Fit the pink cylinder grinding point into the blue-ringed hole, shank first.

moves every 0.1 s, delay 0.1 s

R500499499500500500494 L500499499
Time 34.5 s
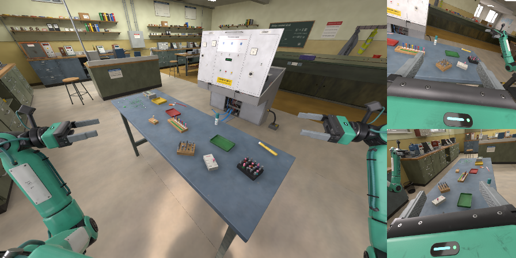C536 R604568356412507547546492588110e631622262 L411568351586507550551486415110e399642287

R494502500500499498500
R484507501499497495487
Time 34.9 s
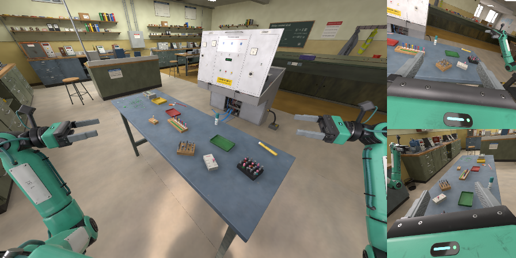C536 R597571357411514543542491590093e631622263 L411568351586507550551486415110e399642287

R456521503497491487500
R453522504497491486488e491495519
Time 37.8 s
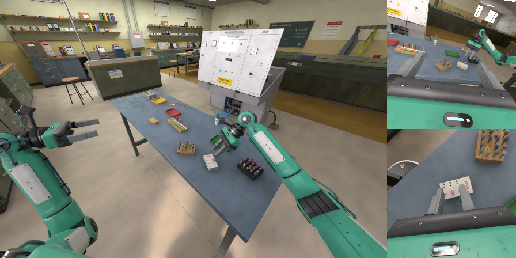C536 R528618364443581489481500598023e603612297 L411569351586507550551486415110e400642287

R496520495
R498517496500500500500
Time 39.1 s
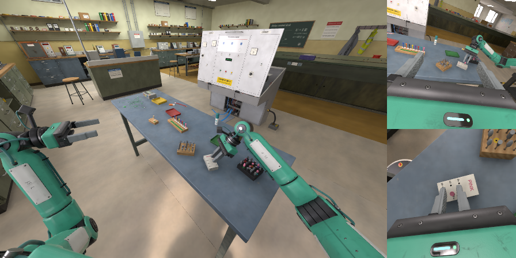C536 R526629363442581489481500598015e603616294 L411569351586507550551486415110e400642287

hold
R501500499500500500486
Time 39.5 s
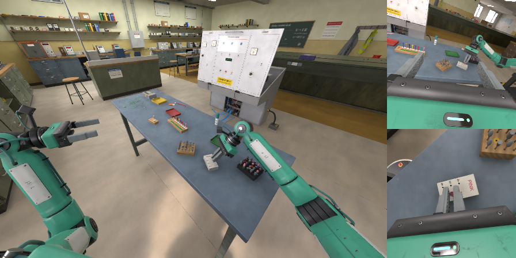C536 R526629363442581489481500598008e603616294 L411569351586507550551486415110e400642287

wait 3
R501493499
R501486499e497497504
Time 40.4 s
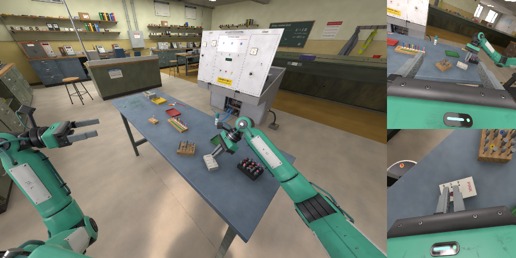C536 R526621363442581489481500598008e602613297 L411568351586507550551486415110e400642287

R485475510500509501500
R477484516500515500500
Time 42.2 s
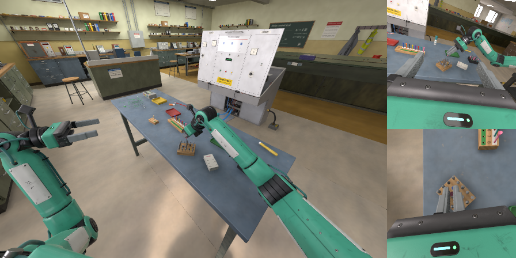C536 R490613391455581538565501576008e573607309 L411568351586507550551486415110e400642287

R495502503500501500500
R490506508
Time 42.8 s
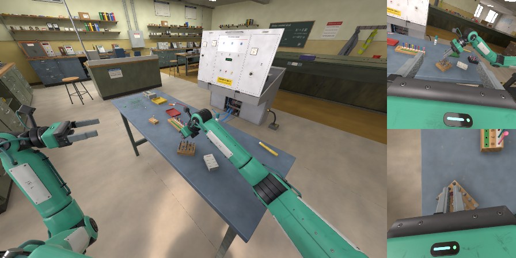C536 R485619394455581538566501575008e569607309 L411568351586507550551486415110e400642287

R500511499
R500508499
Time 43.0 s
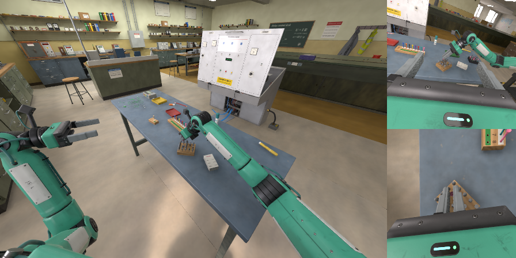C536 R485622395455581538566501575008e569608309 L411568351586507550551486415110e400642287

R501504499
hold
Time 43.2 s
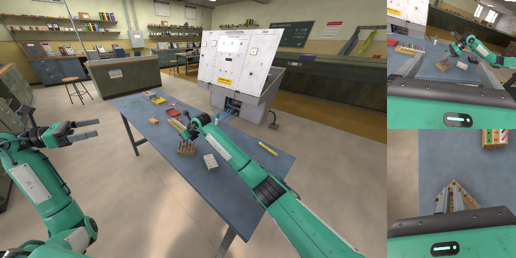C536 R485623395455581538566501575008e569609308 L411568351586507550551486415110e400642287

R501499499
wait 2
R501500499
R501501499
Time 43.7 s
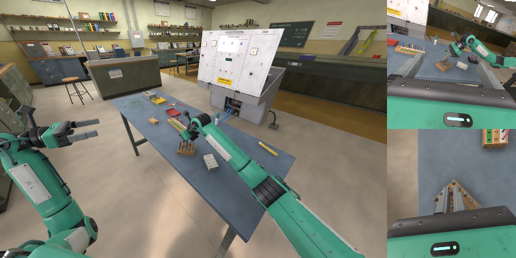C536 R485624395455581538566501575008e569609308 L411568351586507550551486415110e400642287

R501503499
R501503499
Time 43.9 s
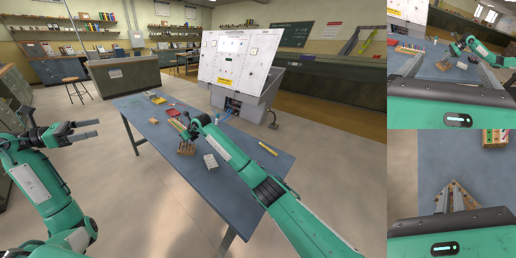C536 R485624395455581538566501575008e569609308 L411568351586507550551486415110e400642287

R501504499
R501504499
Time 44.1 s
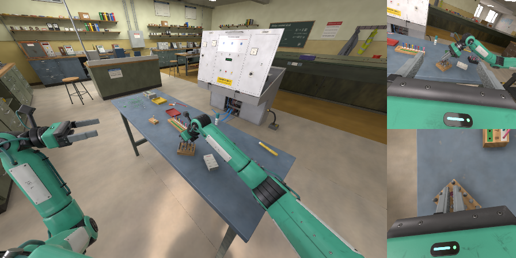C536 R485625395455581538566501575008e569610308 L411568351586507550551486415110e400642287

R501505499
R501504499
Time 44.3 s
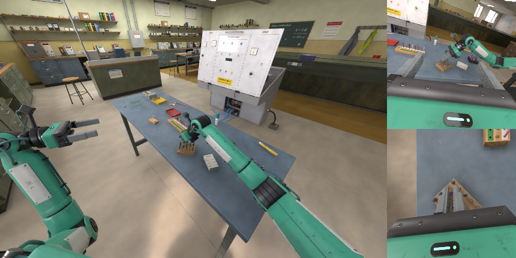C536 R485626395455581538566501575008e569610308 L411568351586507550551486415110e400642287

R501504499
R501504498
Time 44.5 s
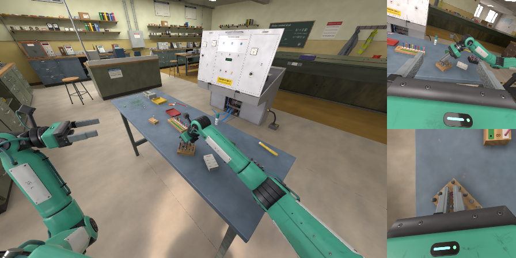C536 R485627395455581538566501575008e569611307 L411568351586507550551486415110e400642287

R501504498
R501505498500500499500
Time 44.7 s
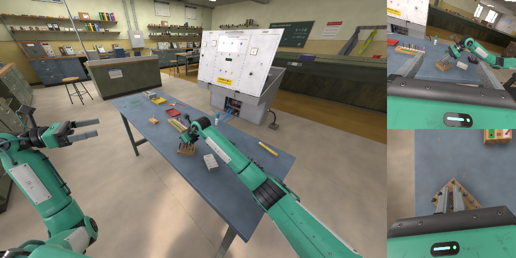C536 R485628395455581539566501575008e569611307 L411568351586507550551486415110e400642287

hold
R501499499500500500500
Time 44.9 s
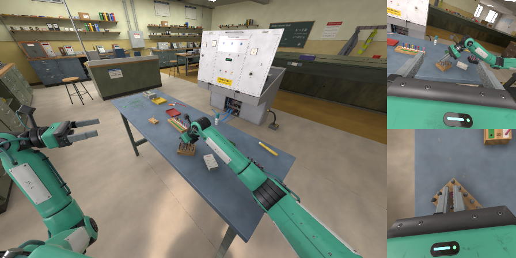C536 R485628395455581539566500575008e569611307 L411568351586507550551486415110e400642287

hold
hold
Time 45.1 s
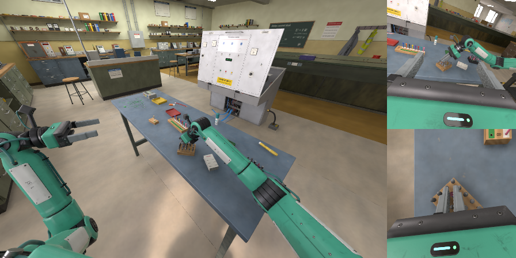C536 R485628395455581539566500575008e569611307 L411569351586507550551486415110e400642287

hold
hold
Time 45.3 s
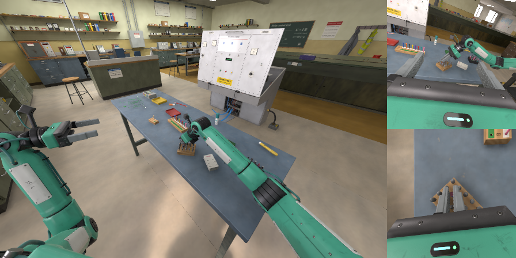C536 R485628395455581539566501575008e569611307 L411568351586507550551486415110e400642287

hold
hold
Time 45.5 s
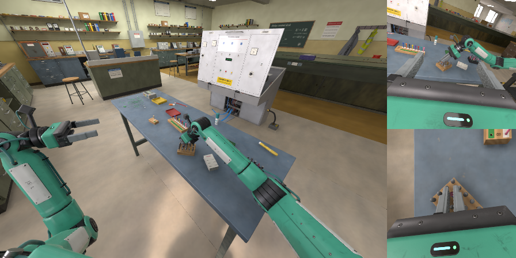C536 R485628395455581539566500575008e569611307 L411568351586507550551486415110e400642287

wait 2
R500500498
R500501498
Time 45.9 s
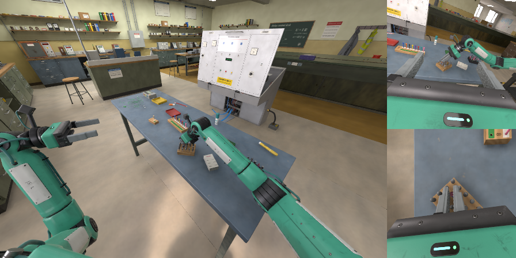C536 R485628395455581539566500575008e569611307 L411568351586507550551486415110e400642287

R501503498
R501504499499500500500
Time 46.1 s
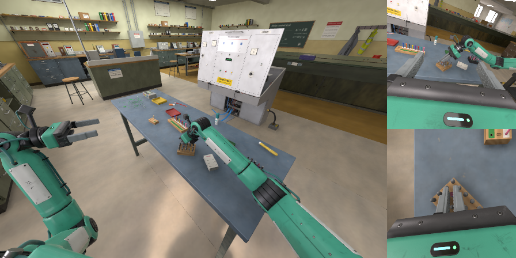C536 R485628395455580539566500575008e569611307 L411568351586507550551486415110e400642287

hold
hold
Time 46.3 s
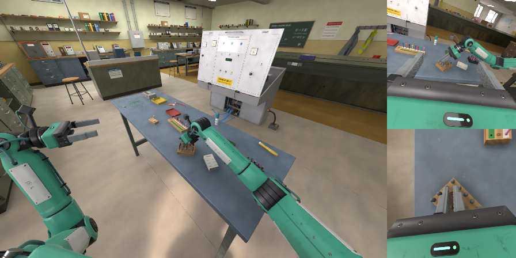C536 R485629395455581539566501575008e569611307 L411568351586507550551486415110e400642287

hold
hold
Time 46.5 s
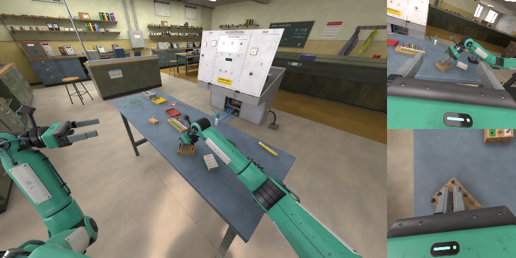C536 R485629395455581538566501575008e569611307 L411568351586507550551486415110e400642287

hold
hold
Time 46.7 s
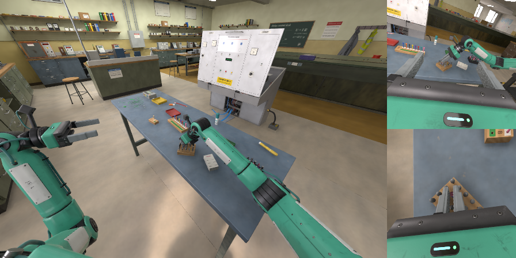C536 R485629395455581538566501575008e569611307 L411568351586507550551486415110e400642287

hold
hold
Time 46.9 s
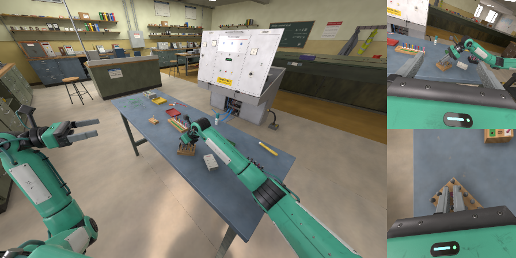C536 R485629395455581538566501575008e569611307 L411568351586507550551486415110e400642287

R501499499500500500510
R501499499500500500504
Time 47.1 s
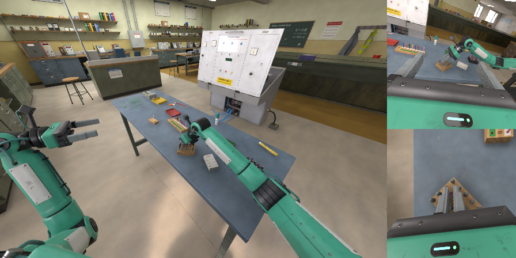C536 R485629395455581538566501575008e569611307 L411568351586507550551486415110e400642287

hold
R500493498
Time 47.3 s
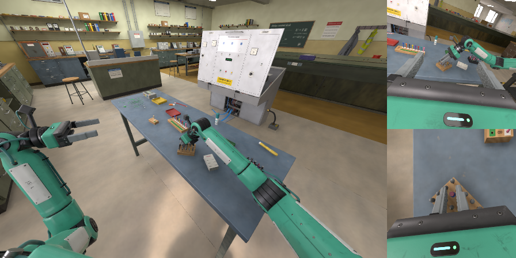C536 R485629395455581538566501575012e569611307 L411568351586507550551486415110e400642287

R500487498
R500482499
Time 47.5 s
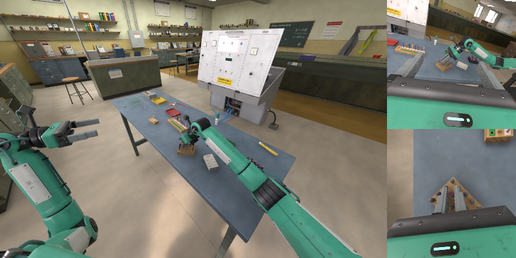C536 R485628395455581538566501575012e569610308 L411568351586507550551486415110e400642287

R502480498500500500517
R506475494
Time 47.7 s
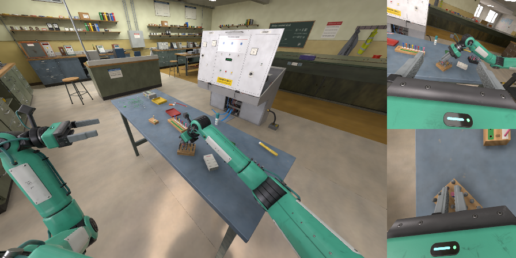C536 R485624395455581538566501575012e569608309 L411568351586507550551486415110e400642287

R511471490500500500540
R515470486500500500528
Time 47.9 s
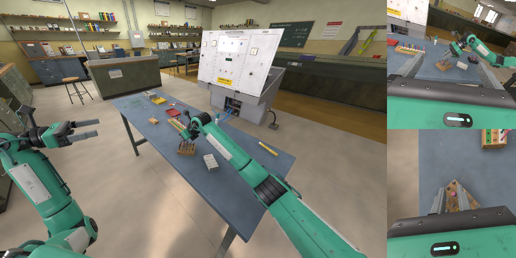C536 R487619393456581538566501575040e572607309 L411568351586507550551486415110e400642287

R518472484500500500519
R516479486
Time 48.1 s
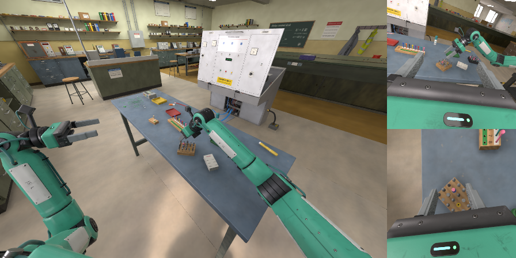C536 R490613390456581538566501575068e576606309 L411568351586507550551486415110e400642287

R511486490e506500499
R505493494500500500500
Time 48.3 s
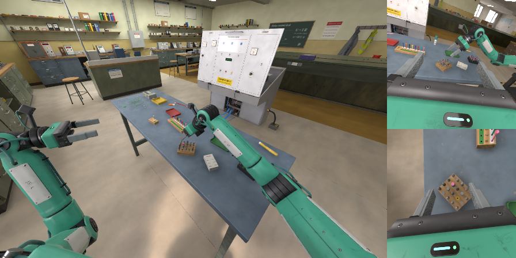C536 R493609388456581539566501575070e577606309 L411568351586507550551486415110e400642287

hold
hold
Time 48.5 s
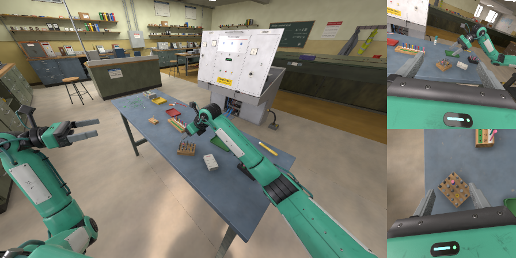C536 R493608387456581539566501575070e578606309 L411568351586507550551486415110e400642287

hold
hold
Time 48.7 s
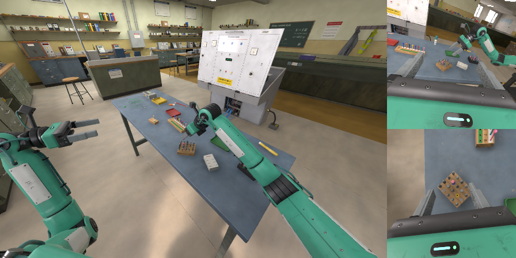C536 R493608387456581538566501575070e578606309 L411568351586507550551486415110e400642287

hold
hold
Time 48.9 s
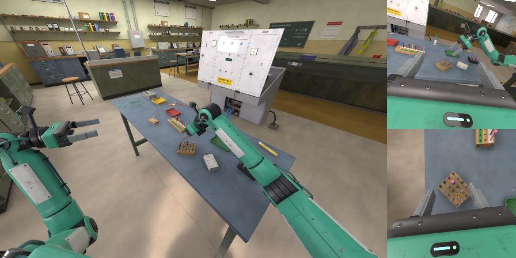C536 R493608387456581538566501575070e577606309 L411568351586507550551486415110e400642287

hold
hold
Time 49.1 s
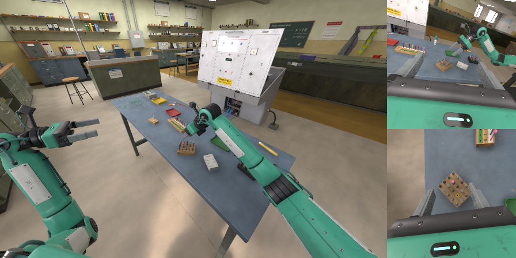C536 R493608387456581538566501575070e577606309 L411568351586507550551486415110e400642287

hold
hold
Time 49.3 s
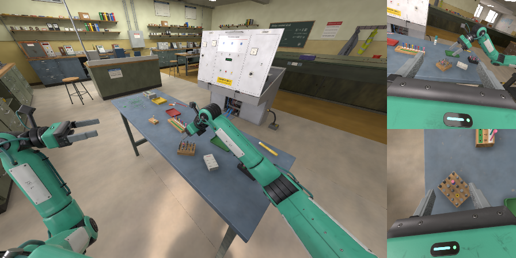C536 R493608387456581538566501575070e577606309 L411568351586507550551486415110e400642287

done
